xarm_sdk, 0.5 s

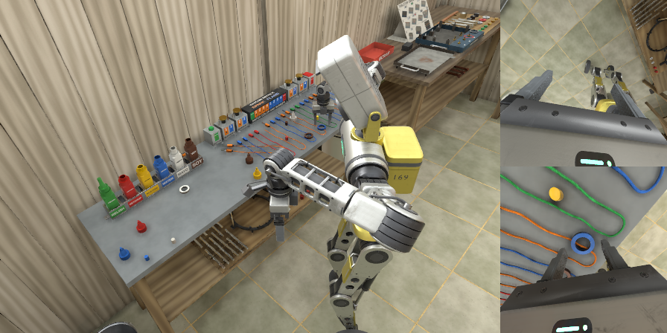R 141 -650 38, -1 0 -100, -100 -4 1, 64. L 303 316 360, 0 0 -100, 0 -100 0, 110. Base. Camera 249 928 1095, 15 -74 -65, -99 -12 -9
right.set_servo_cartesian([141.4, -649.9, 38.3, 179.6, 0.2, -87.8])
right.set_gripper_position(493)
left.set_servo_cartesian([302.6, 316.4, 360.1, -180.0, 0.0, 0.0])
left.set_gripper_position(850)
base.move(0.0, 0.0, 0.0)

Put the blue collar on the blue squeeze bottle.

right.set_servo_cartesian([143.6, -649.9, 13.3, 179.6, 0.1, -87.8])
left.set_servo_cartesian([302.5, 316.4, 360.2, -180.0, 0.0, 0.0])
base.move(0.2, 0.1, 0.0)
